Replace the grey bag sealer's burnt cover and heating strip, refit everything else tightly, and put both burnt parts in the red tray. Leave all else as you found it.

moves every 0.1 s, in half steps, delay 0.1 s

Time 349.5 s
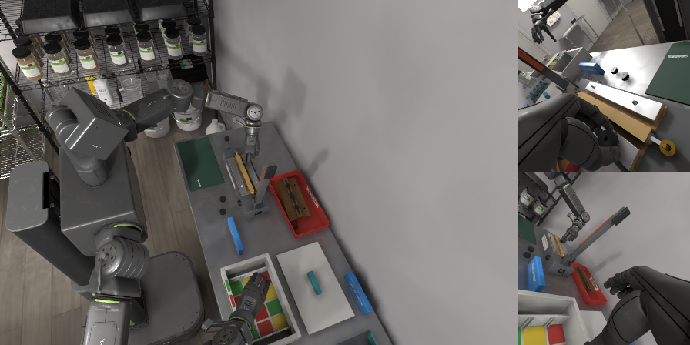C554 R510737309517589542535455582080t513489603i518589604m503589605r489590602l476588586e430711240 L507764454500600500506500600020t514476605i521444606m505444605r491464547l482465543e440701474

L497500500500424500500t500503500i500497500m500497500e442482540
L497500500501382498500t499506500i500495500m500494500r500502502l500501503
L494498500501358498500i499497499m501495500r500502505
Re501498498 L493496499500362497500t499504500m501499500r500501504l501502503e421448541
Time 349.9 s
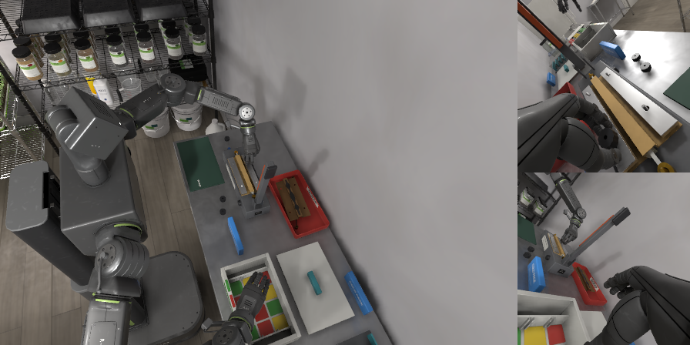C554 R510737310517589542535455582080t513489603i518589604m503589605r489590602l476588586e430712240 L507764455499600502463498593028t514480605i521439606m505439605r491466548l482466544e433699479

L495496496497382497500t499502500l501501504
L498496496495400496500r500500502
L498498496497412497500e498436496
L498496496498416499500r500500502
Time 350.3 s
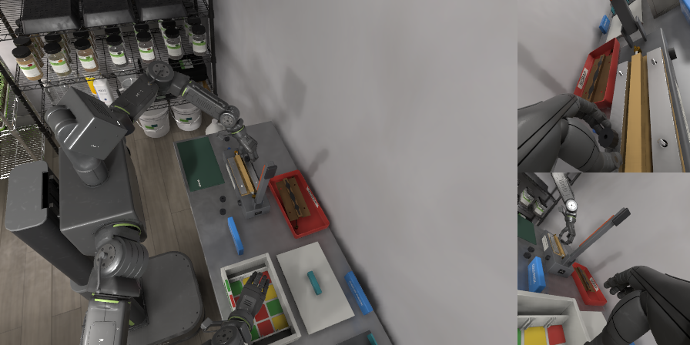C554 R510737310517589541535455582080t513489603i518589604m503589605r489590602l476588586e430711240 L506764455499600501412499548031t513482605i520439605m505439605r491466552l482467549e422690484

L497496495498418499500r500500502l500500501
L497496497498418499500
L498498499500406497500r500500502
L500498500501384498500e533530489
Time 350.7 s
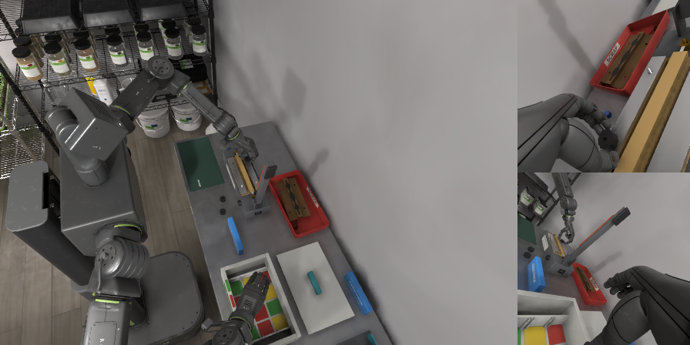C554 R510737310517589541535455582080t513489603i518589604m503589605r489590602l476588586e430712240 L506764454499600500400499503028t511480604i520439605m505439605r491466554l482467550e423684484

L502500501501364498500t503505501e563526472
L500500500501352498500t503506501e590514453
L501500498501348498500t503505500e608480432
L498502499503346500500e624450403
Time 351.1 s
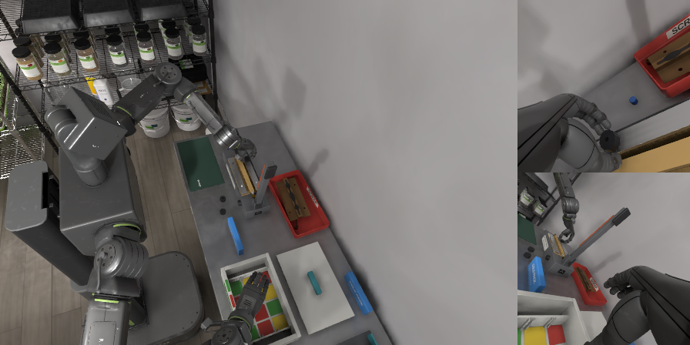C554 R510737310517589541535455582080t513489603i518589604m503589605r489590602l476588586e430711240 L506764454499600499425499433032t512483605i520439605m505439605r491466555l482467550e430688481

L500500500504368501500t501495500i500504500m500505500e614442397
L499498502504414501500t500488500i500510500m500510500e573450423
Li500510500m500505500
Lt500496500i500505500m500503500
